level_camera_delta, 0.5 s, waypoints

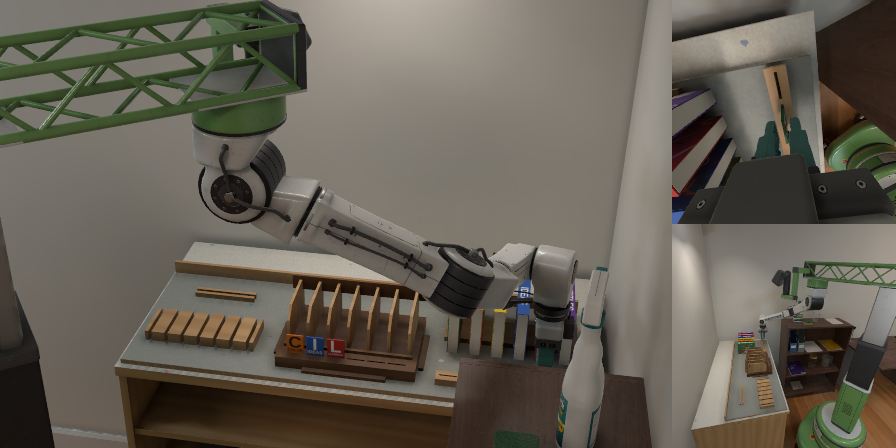R 402 1182 1574, 0 100 0, -19 0 -98, 17. Base. Camera 1260, 0 48 88, 100 0 0

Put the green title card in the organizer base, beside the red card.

R499514500500500499483 B500500500
